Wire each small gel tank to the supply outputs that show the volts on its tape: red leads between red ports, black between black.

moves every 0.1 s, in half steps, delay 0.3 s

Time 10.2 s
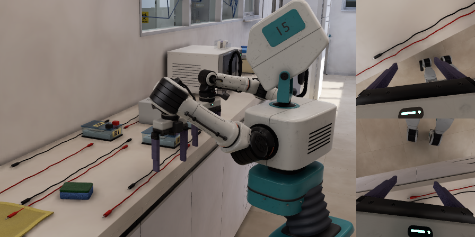C516 R528643677500600500433500426128e592594712 L492643609500600500567500574128e492563535

hold
R500496500 L500496500
R500484500e500484500 L500484500e500484500
R500468500e500466500 L500468500e500466500
R500454500e500456500 L500454500e500456500
R500448500e499452499 L500448500e501454499
R500450500e499454499 L500450500e501456499
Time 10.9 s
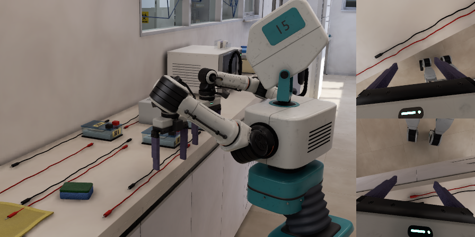C516 R528641677500600500433500426128e591592712 L492641609500600500567500574128e492562535

R500456500e500458500 L500456500e500458500
R500460500e500458500 L500460500e500458500
R500460500e500458500 L500460500e500458500
R500460500e500460500 L500460500e500458500
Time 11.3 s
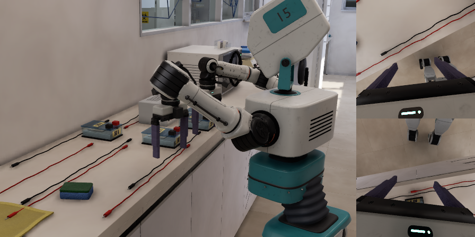C516 R528630677500600500433500426128e591582712 L492629609500600500567500574128e492552535

R500464500e500462500 L500464500e499460501
R500476500e501468501 L500476500e497466503
R500490500
hold
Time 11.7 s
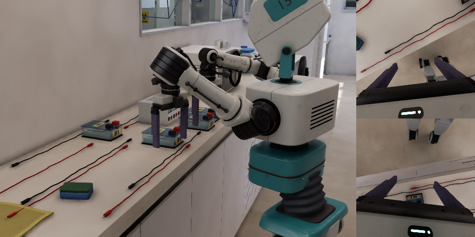C516 R528620677500600500433500426128e591573712 L492620609500600500567500574128e492543535

hold
hold
hold
L500498500 B500500499
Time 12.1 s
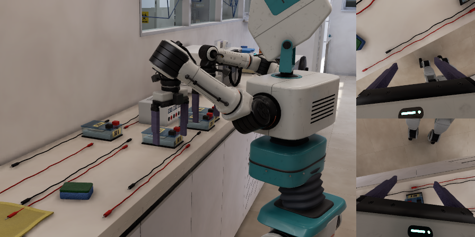C516 R528619677500600500433500426128e591569712 L492619609500600500567500574128e492539535

B500500494
B500500484
B500500472
R503500503 L500500503 B500500461
B500500452
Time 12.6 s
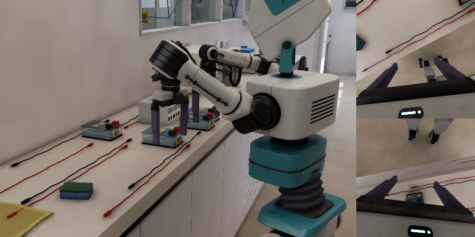C516 R528618677500600500432500426128e592569712 L492618610500600500568500574128e491539536

B500500444
B500500437
L501498501 B500500431
B500500427
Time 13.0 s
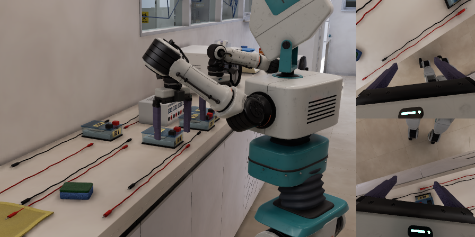C516 R538618685500600500424500434128e606569713 L494618622500600500575500566128e485538549

B500500424
B500500423
B500500423
B500500425
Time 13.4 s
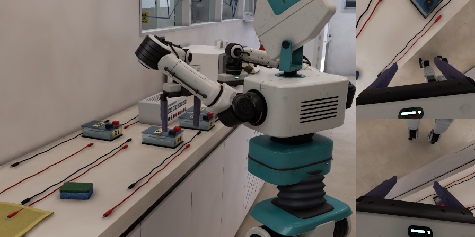C516 R558618696500600500413500452128e630569709 L502618644500600500587500549128e478538574

B500500429
B500500435
B500500442
B500500449
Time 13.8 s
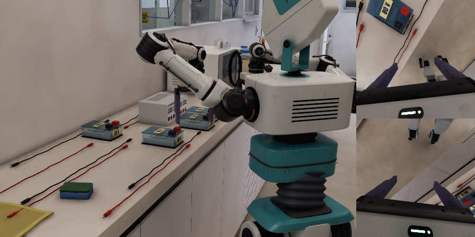C516 R584618703500600500404500473128e657569699 L517618666500600500596500527128e477538604

B500500458
L499500499 B500500469
B500500479
R497500500 B500500490
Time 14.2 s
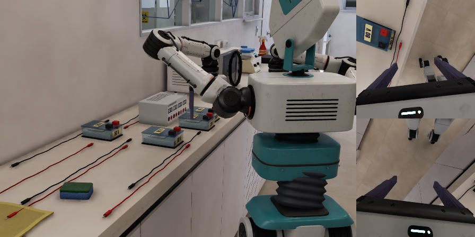C516 R604618705500600500400500492128e675569687 L532618680500600500600500509128e481538626

L497500500 B503500498
B511500501
B521500500
L501502504 B530500500
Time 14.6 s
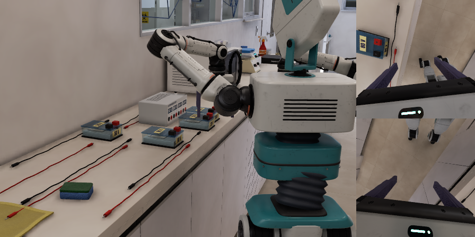C516 R611618704500600500400500499128e681569682 L538618685500600500600500501128e483538634

B539500500
B547500500
B554500499
B559500499
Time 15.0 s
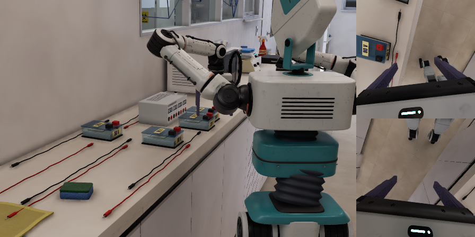C516 R611618712500600500400500498128e681569690 L537618693500600500600500502128e483538642

B563500500
B565500500
B567500500
B567500500
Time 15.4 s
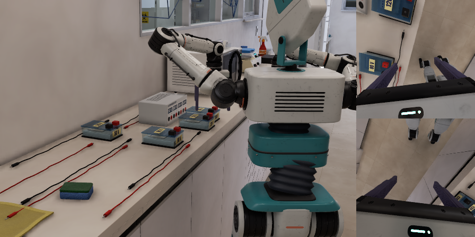C516 R611618735500600500400500499128e680569713 L537618716500600500600500502128e483538665

B565500500
B562500499
B558500499
B552500500
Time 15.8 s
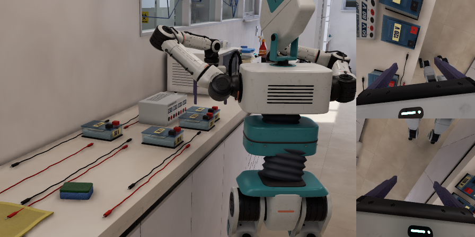C516 R610618765500600500400500499128e680569743 L536618746500600500600500502128e482538695

B545500500
B537500500
B528500500
B519500500
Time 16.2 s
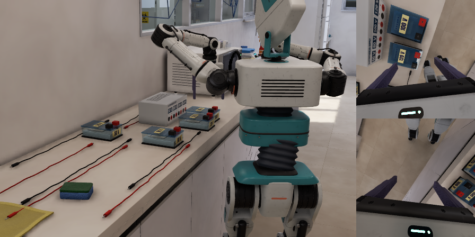C516 R610619791500600500400500499128e680569768 L536618772500600500600500501128e482538721

B509500500
B502500504
B499500516
B500500532
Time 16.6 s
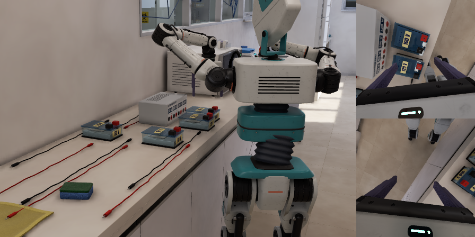C516 R610619805500600500400500499128e679569782 L536618785500600500600500501128e482538734

R496500501 L497502500 B501500546
B501500557
L499500499 B500500565
B500500569
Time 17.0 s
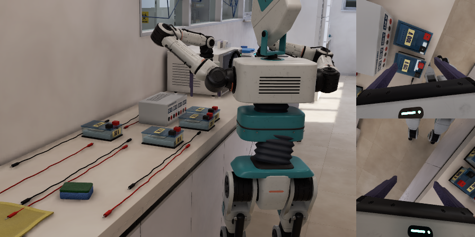C516 R605618805500600500400500494128e675569786 L532618782500600500600500506128e480538729

B500500568
L500500500 B500500564
B500500556
B500500544
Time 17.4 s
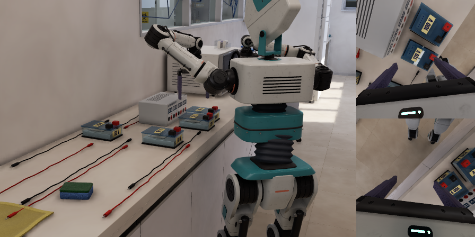C516 R583618804500600500403500475128e656569799 L516618767500600500597500525128e475539705

B500500530
L501500501 B500500514
R504500502 L503500503
hold
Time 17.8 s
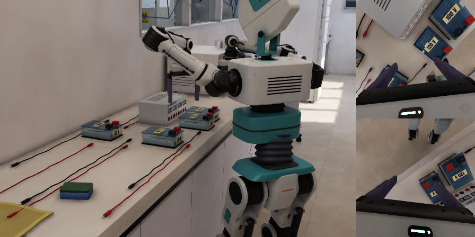C516 R564618799500600500409500458128e637569807 L505618752500600500591500542128e475539683

hold
hold
L487498498504494499460
L475496496510486499460
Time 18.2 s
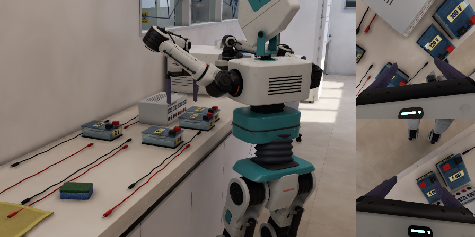C516 R562618799500600500410500456128e635569808 L504618750500600500590500544128e476538681

L462494493514478501460
L452494491517474501500
L448494490520470501460
L445494490520470501460
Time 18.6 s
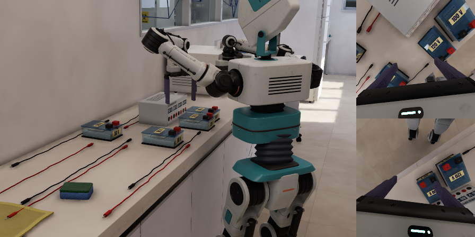C516 R562618799500600500410500456128e635569808 L501618749500600504587498548128e475540677

L444492491520470501460
L444492491521468500460
L445492490521468503460
L444492491521468503472
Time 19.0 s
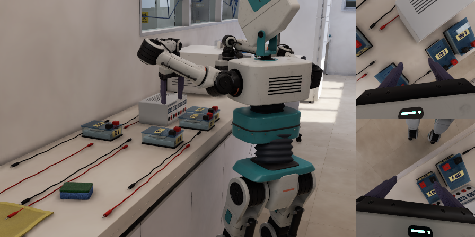C516 R562618799500600500410500456128e635569808 L490617747498598518575490565088e471551663

L444492491520468501500
L444494488520470501500
L443494489520470501500
L444492491520468501500e509586498
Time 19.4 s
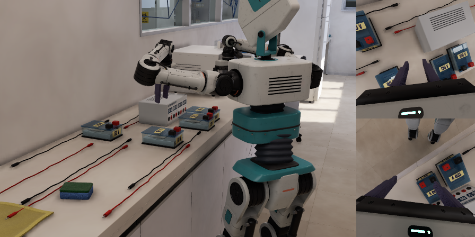C516 R562618799500600500410500456128e635569808 L478615745491594533557477579043e469570652

L443492489520468501500
L444492488520468501500
L443492489520468501500
L444492491520468501500
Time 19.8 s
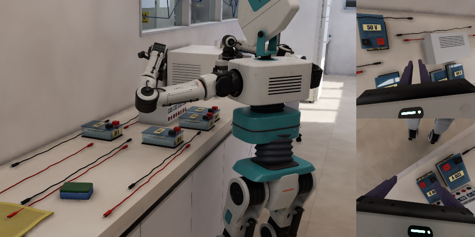C516 R562618799500600500410500456128e635569808 L465613743482588545538464585020e469594650

L448494495520468501500
L452496503518468503500
L460498512510468499500
L468500521502468496500
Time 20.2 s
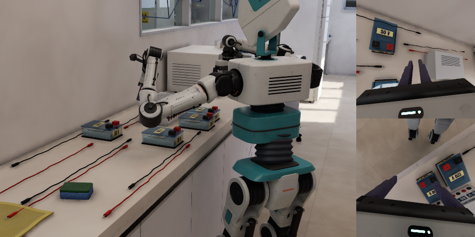C516 R562618799500600500410500456128e635569808 L453611741471580552517450585020e473608650

L474500525493472495500
L481500527489474494500
L483502526488474492500
L486506526488474492500e501312523
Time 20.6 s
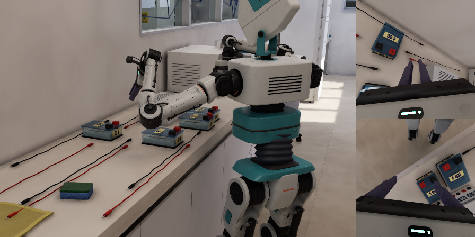C516 R562618799500600500410500456128e635569808 L444611743459576550495444582020e472606650

L490508528488474489500
L492516534487474488500
L491518532486472491500
L493526528486470491500
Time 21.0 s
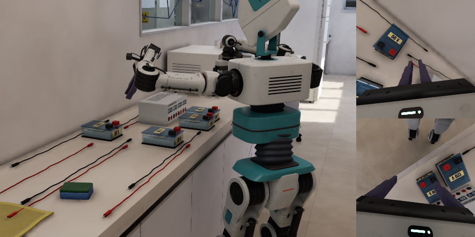C516 R562618799500600500410500456128e635569808 L439611749454582533475452584020e469568652

L493532522485468489500
L495538515485468489500
L496540511485470489500
L497544508485470489500
